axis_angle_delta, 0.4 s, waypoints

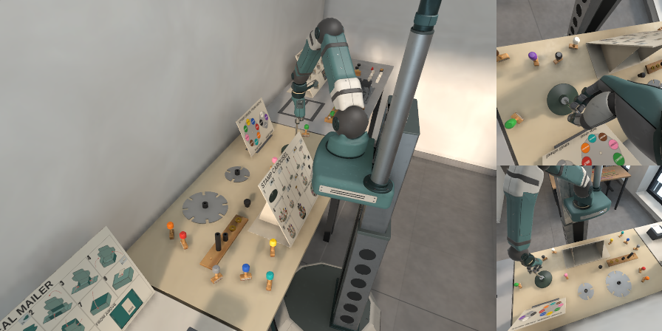R 314 -463 219, 21 -56 -80, -28 75 -60, 10, tips 16 34 125, 24 57 126, 7 61 126. Base. Camera 59 1140 1139, 24 -76 -61, -95 -31 1

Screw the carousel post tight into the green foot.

position: 0.0 0.0 0.0; rotation: -0.04 -0.01 -1.00 7.7; gripper: 0.0; thumb: 0.0 1.0 -0.3; index: -0.1 -0.3 -0.1; middle: 0.0 -0.5 -0.2
